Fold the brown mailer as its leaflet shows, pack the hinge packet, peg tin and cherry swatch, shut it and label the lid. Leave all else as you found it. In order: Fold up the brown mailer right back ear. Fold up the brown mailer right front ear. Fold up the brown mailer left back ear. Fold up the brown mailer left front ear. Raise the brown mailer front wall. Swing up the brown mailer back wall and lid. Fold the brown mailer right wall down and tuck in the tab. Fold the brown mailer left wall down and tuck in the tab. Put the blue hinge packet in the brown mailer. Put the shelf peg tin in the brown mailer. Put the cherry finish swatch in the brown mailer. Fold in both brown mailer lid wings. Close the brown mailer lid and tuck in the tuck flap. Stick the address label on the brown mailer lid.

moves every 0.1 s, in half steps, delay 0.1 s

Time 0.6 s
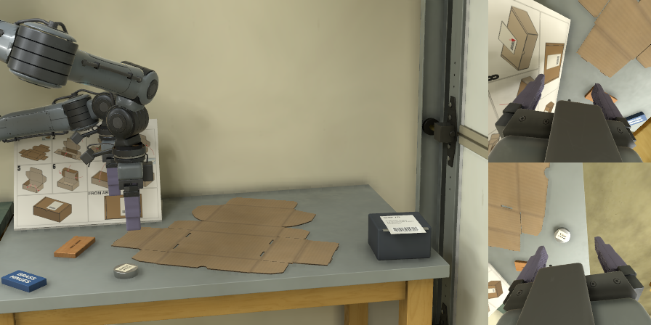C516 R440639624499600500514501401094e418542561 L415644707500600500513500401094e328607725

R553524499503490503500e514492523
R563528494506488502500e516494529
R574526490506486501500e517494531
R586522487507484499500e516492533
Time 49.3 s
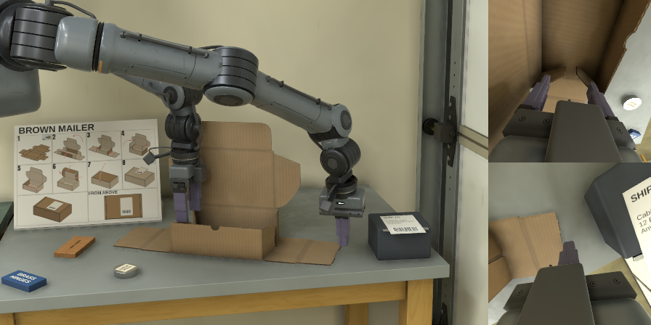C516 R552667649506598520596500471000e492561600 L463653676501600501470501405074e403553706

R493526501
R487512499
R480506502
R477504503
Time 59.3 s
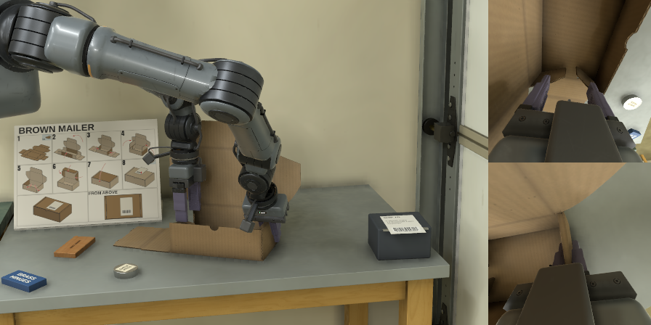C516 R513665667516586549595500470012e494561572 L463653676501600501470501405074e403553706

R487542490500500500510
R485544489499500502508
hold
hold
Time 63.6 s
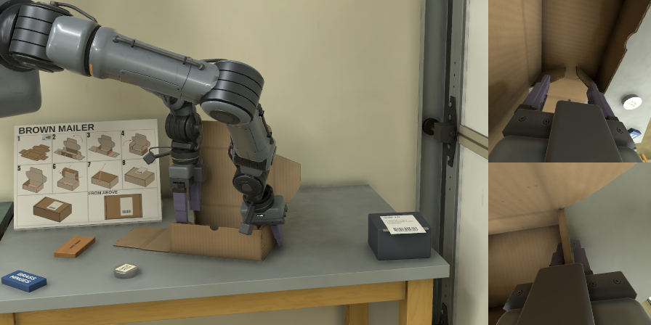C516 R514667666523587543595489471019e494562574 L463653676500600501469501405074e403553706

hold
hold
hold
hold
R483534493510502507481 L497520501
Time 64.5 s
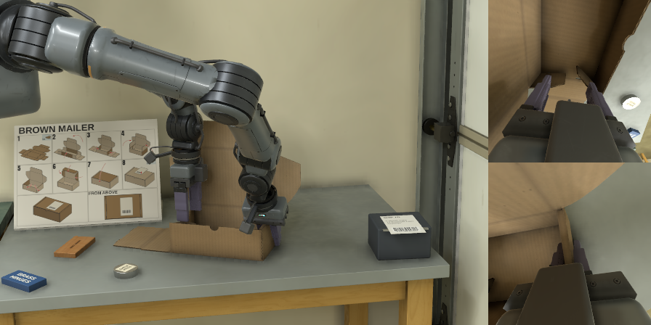C516 R513667667515587547595500470014e494562573 L464652676500600502469502405056e404553704

R492524494 L496454498503498499460e502464510
L487458490502498501460
L474470478500500500500
L446482473
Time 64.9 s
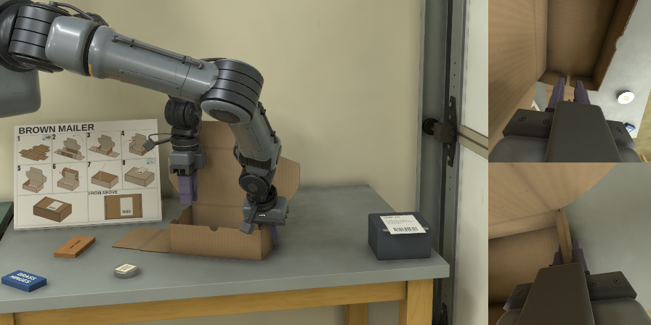C516 R513667667515587547596500470013e494562574 L463643673501600503470503405008e404547707

L426492475e478490543
L444500483e487490525
L477502492
hold
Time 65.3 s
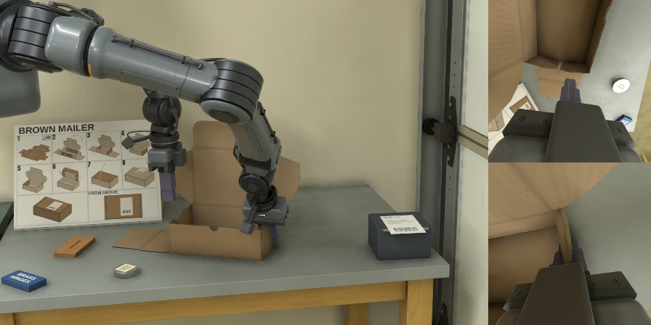C516 R513667667515587547596500470013e494562574 L453641670502600503470503405000e401545713

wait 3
L496504498
hold
L496504498
hold
hold
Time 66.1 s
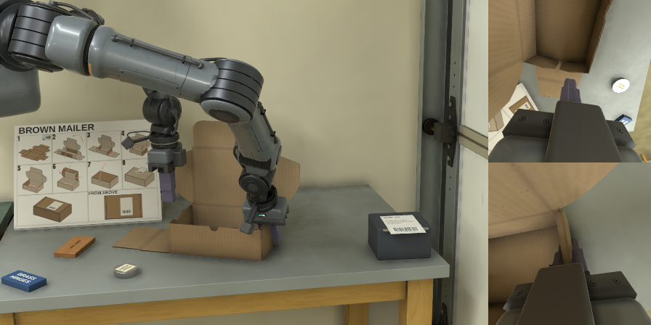C516 R513667667515587547596500470013e494562573 L453641670501600503470503405000e401545713

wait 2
L499504493498500499500
L500508478495502496500
L504512465492502492500e495526502
L508512451488502488500e491538505
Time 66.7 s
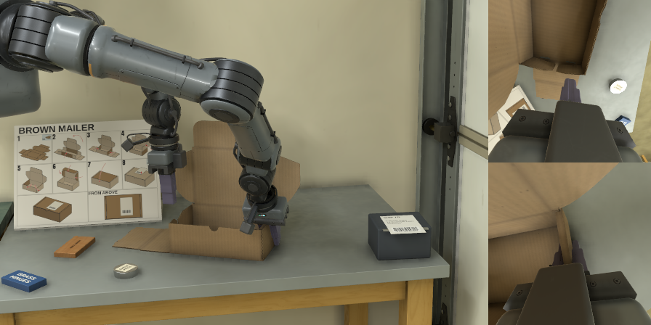C516 R513667667515587547596500470013e494562573 L454643666504600499469501405000e400548713

L511512439485502485500e490542504
L513510429482502481500e485550505
L518504423479498478500e481560505
L522498422477494477500e474568504
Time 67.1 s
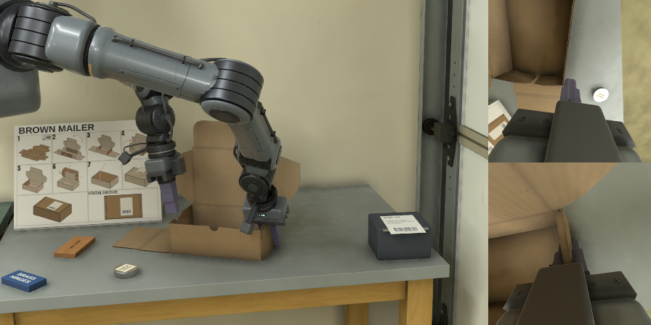C516 R513667667515587547595500470013e494562573 L458644651518597486468492406000e397558714

L526490424476490475500e472572499
L528482429477484473500e464578498
L531474442477478473500e458582495
L531470459477472473500e451584492
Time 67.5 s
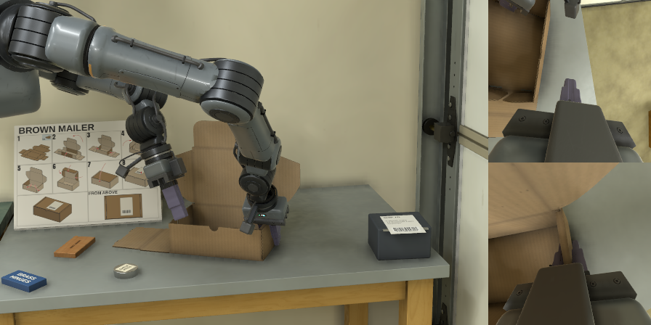C516 R513667667515587547595500470013e494562573 L465640636539588473477481405000e390575713

L529468482480464476500e445586487
L524470504482458481500e439586481
L519476528485452485500e433582478
L509486551487448490500e428578476
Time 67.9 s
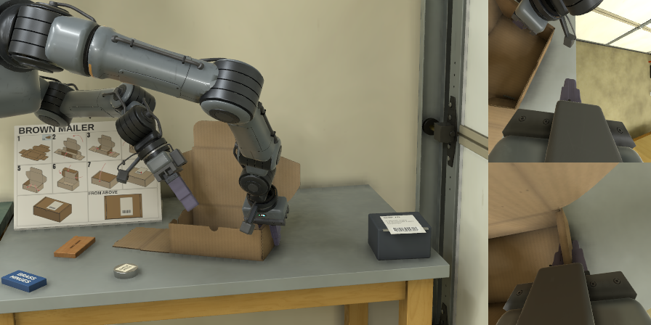C516 R513667667515587547595500470013e494562573 L471633637559577477503470405000e377593709

L494498571490446498500e425572472
L477512586492444503500e422566469
L458524593496442509500e418558467
L441536599498444514500e419550466
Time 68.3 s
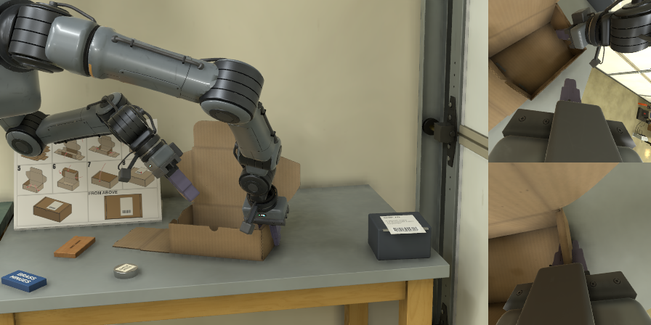C516 R513667667515587547595500470013e494562573 L467635655563578499542465416000e360608701

L424542596498446521500e423542467
L411548592499450523500e425534468
L403548580500454526500e428526470
L397548569501458529500
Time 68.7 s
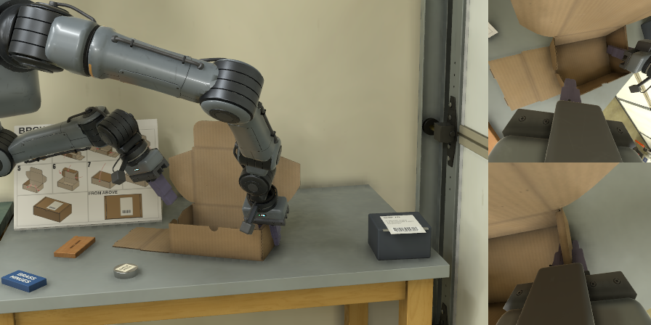C516 R513667667515587547595500470013e494562573 L449645676545588519576475440000e343616694

L397542558501462529500
L402536547500468526500
L411530536499474523500
L424524526500478520500
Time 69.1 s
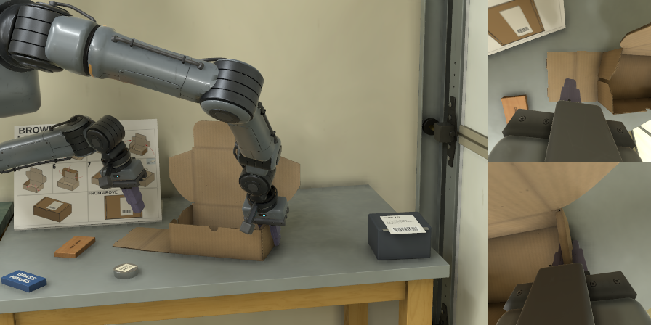C516 R513667667515587547595500470013e494562574 L428653687521594526592491461000e330619687

L439518520500482515500
L455512514501488513500
L472508505501494509500
L487504501
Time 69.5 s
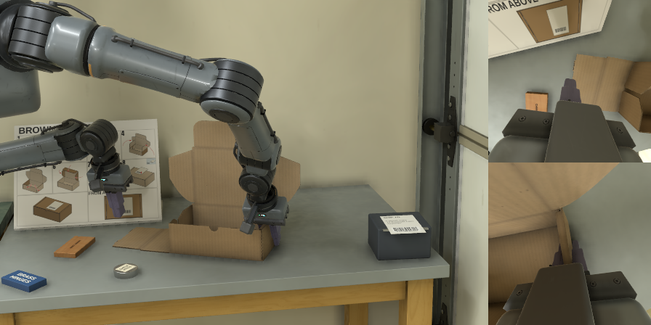C516 R513667667515587547595500470013e494562574 L418656690509596528595500470000e326620685

hold
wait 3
L496500498
L496498498
hold
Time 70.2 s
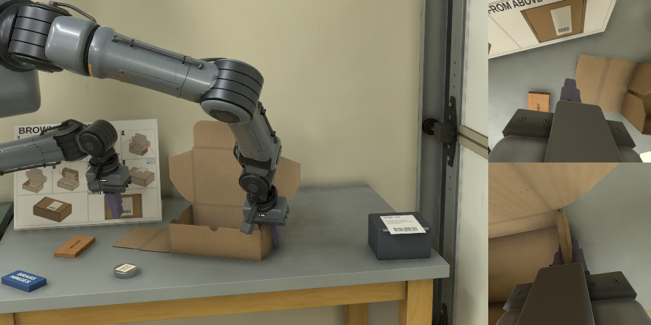C516 R513667667515587547595500470013e494562574 L418656690509596528595500470000e326620685

hold
hold
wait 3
L494526498
L495550496
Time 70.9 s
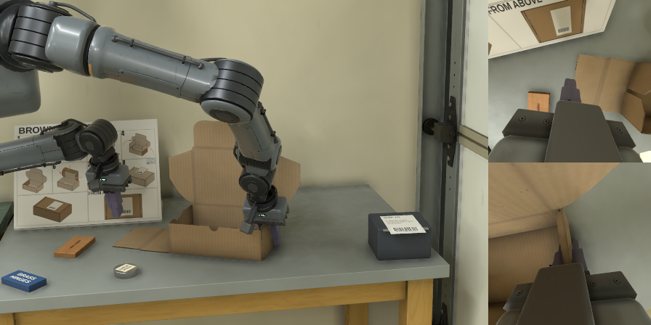C516 R513667667515587547595500470013e494562574 L418657690509596528595500470000e326620686

L494558498
L496552498498498499500
L499538497
L499524497
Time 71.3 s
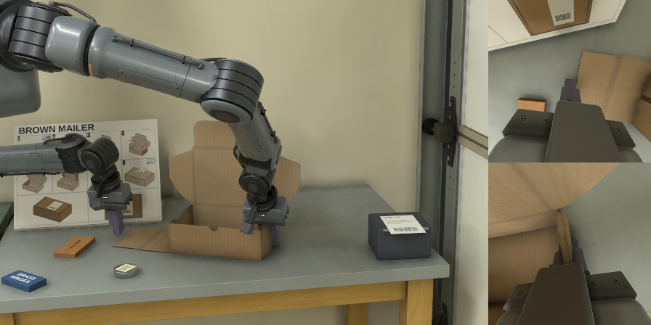C516 R513667667515587547595500470013e494562574 L418668690509596528596500471000e325619690

L507510494
L514504493
L516504494
L510500496
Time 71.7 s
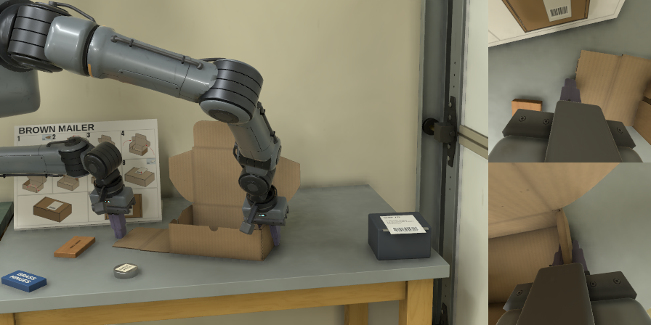C516 R513667667515587547596499470013e494562574 L420669689507596528596501471000e328619690

L509492495
L510482496
L514468493
L517462490
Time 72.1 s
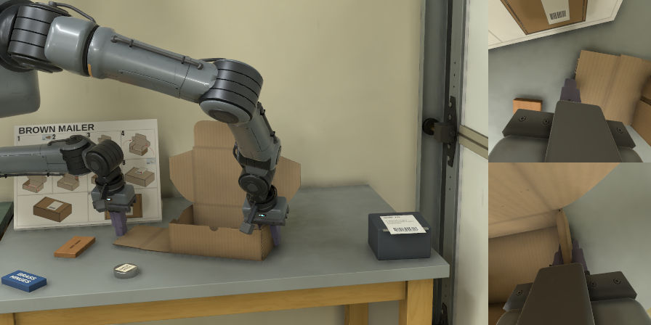C516 R513667667515587547595499470013e494562573 L420666690507596528596502471000e329619689

L523464488
L525468487
L527470488
L523478488
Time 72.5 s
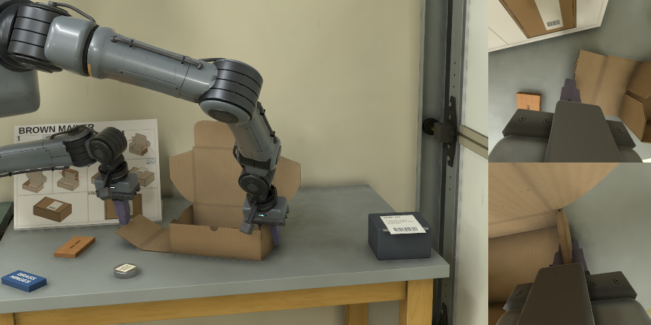C516 R513667667515587547595499470013e494562573 L424658688507596528596502471000e333620686

L498502495
L472528504
L465548507
L470552505
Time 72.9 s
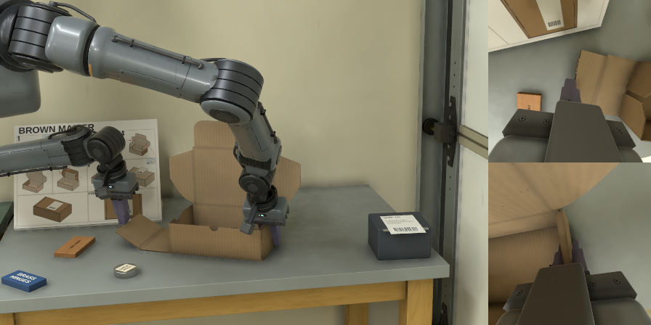C516 R513667667515587547595500470013e494562573 L420663689508596528596500471000e328619688

L481542503
L491528501
L502516496
L507504494
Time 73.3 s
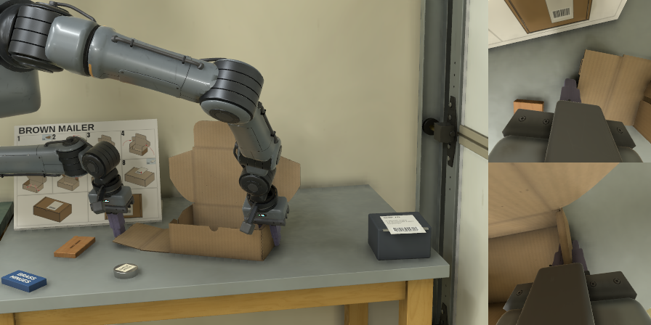C516 R513667667515587547595500470013e494562574 L419669690509596528596500471000e326618691

L511498494
L511492494
L511484494
L512476492
